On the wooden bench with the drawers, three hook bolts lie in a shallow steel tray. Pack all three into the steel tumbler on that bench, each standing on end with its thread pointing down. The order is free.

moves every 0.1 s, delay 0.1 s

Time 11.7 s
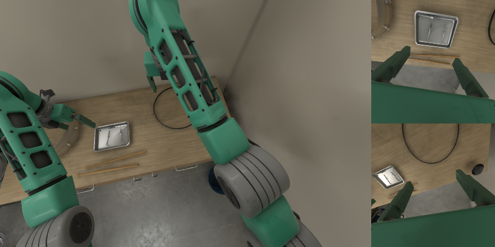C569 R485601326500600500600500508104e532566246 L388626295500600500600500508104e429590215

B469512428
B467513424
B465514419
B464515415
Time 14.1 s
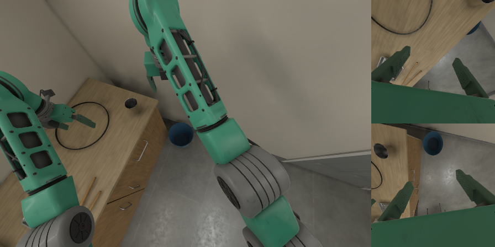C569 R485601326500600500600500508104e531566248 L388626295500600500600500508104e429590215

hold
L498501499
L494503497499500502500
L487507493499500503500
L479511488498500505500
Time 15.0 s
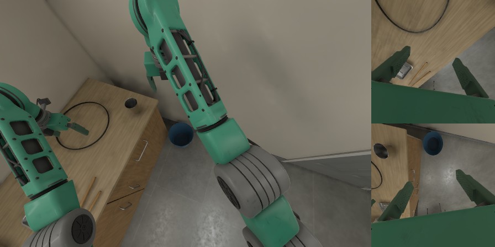C569 R485601326500600500600500508104e531566248 L375633288489599496599511508104e428593212

L449524461493500514500
L446525455492501515500e501515482
L443525447490501516500e503514480
L443524441489502516500
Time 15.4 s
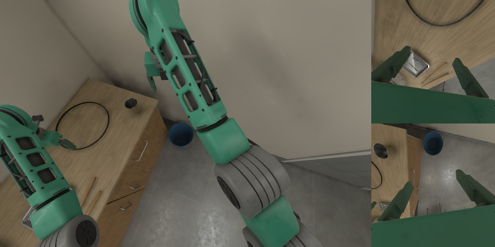C569 R485601326500600500600500508104e531566248 L355642272471595486595530506104e428599207

L443522435488503517500
L446521429486504518500
L450519425484505518500
L455516421482506517500
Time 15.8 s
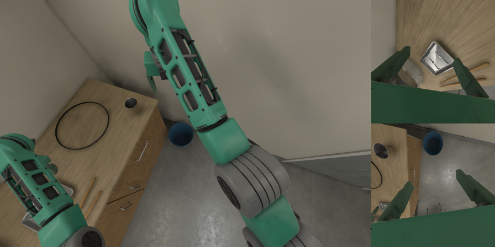C569 R485601325500600500600500508104e531566248 L333650247451583473587550495104e430605198

L460513419481508516500
L468511418480509515500
L477510420479510514500
L485507424480511512500
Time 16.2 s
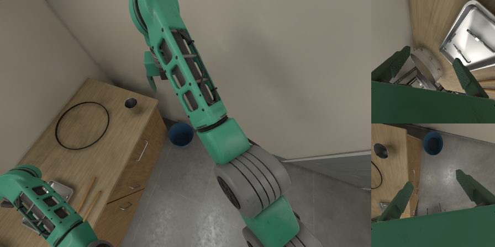C569 R485601325500600500600500508104e531566248 L320655219435565462575561476104e438612188

L492502430483512509500
L498494435487513508500
L504487441490513508500
L504476452489514510500
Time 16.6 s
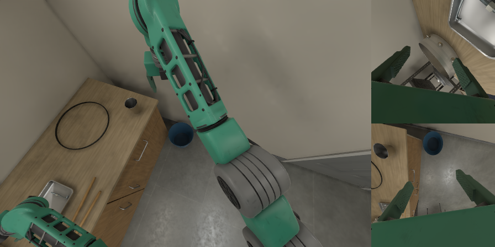C569 R485601325500600500600500508104e531566248 L316655189420545462559562448104e452615179

L497460472485517512500
L488444491479520514500
L485433503475522516500
L489432508472521517500
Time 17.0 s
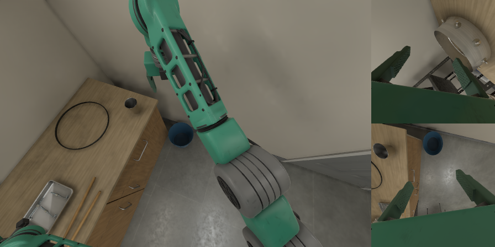C569 R485601325500600500600500508104e531566248 L314639179406525475535555424104e465612178

L496432512471520518500
L502435516469519519500
L505440520471518519500
L507451528475519518500e504515506
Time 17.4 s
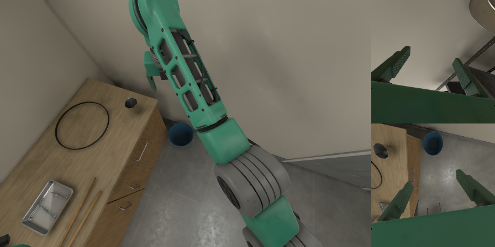C569 R485601325500600500600500508104e531566248 L313614184400496497502525403104e470612180

L506466538481521514500e498508505
L505486544487522507500e494504503
L504506544490522498500e492503502
L504520541490521492500e492502502
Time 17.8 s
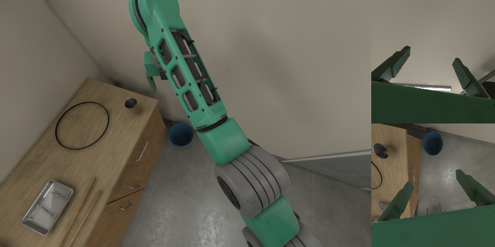C569 R485601325500600500600500508104e531566248 L316603198405484526473500404104e471615182

L506529534490519488500e492501502
L507537527490516485500e492501501
L508543519490513482500e493502501
L509545511490509480500e493501501
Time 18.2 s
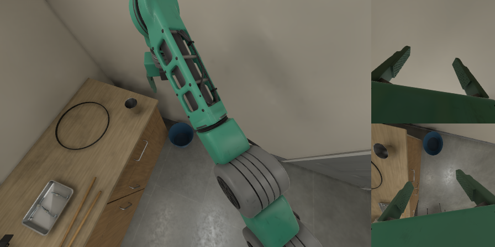C569 R485601325500600500600500508104e531566248 L318613210412500547453494412104e468616182

L509546504490506479500e494500501
L510544497490504480500e494499501
L510542492490502480500e494499501
L510538487490499481500e495500501
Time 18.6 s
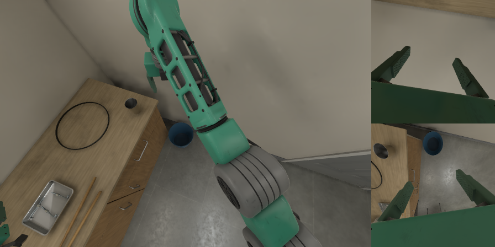C569 R485602325500600500600500508104e531567248 L322632212422533553443497418104e466617183

L510534485491497483500
L510530484492497485500
L510526484492497487500
L508521484493496489500
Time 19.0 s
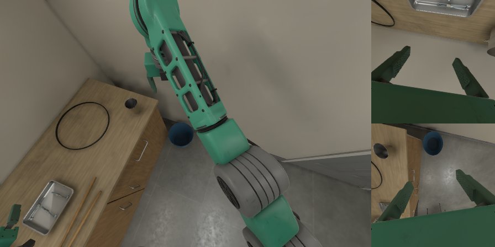C569 R485602325500600500600500508104e531567248 L326645206430555546445500416104e464616183

L506516486494496491500
L505513489496497493500e497502500
L504508492497498495500e498503500
L502504495
